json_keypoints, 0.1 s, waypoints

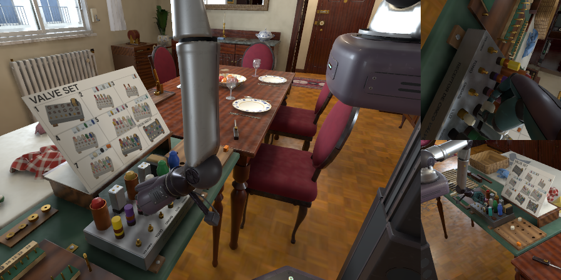R 501 158 104, 49 -61 -62, 58 76 -29, 5, tips 15 33 124, 15 61 125, 7 45 63, -10 42 56, -22 41 51. Base. Camera 183 541 558, 34 -81 -49, -92 -40 2
{"arm": {"points": [441.3, 231.5, 178.3, 493.3, 148.8, 107.4, 507.8, 168.1, 100.1], "thumb": [15.1, 32.7, 123.8], "index": [15.5, 61.2, 124.9], "middle": [6.8, 44.6, 63.2], "ring": [-9.6, 41.7, 56.4], "little": [-21.7, 41.5, 51.2]}, "base": [0.0, 0.0, 0.000]}

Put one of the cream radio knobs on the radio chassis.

{"arm": {"points": [441.1, 222.4, 234.3, 494.6, 141.7, 162.6, 506.1, 156.9, 156.8], "thumb": [16.1, 43.3, 121.4], "index": [16.9, 50.7, 121.4], "ring": [-10.7, 42.6, 55.6], "little": [-21.1, 40.7, 51.7]}, "base": [-0.2, -0.2, -0.001]}
